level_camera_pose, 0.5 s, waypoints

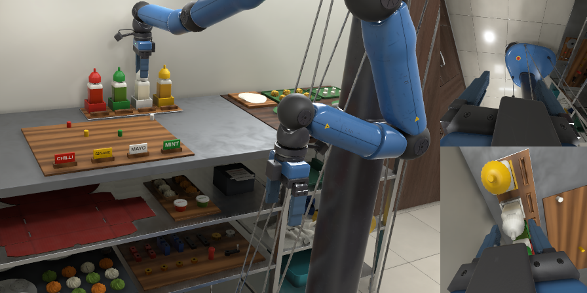R -259 527 1989, 0 100 0, 36 0 -93, 58. L 177 559 1041, 0 100 0, -38 0 93, 94. Base. Camera 673, 3 38 93, 100 -7 0
R435632747500600500536500407058 L544640510500600500462500593094 B500500500

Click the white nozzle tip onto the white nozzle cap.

R438619735503600504577500436034
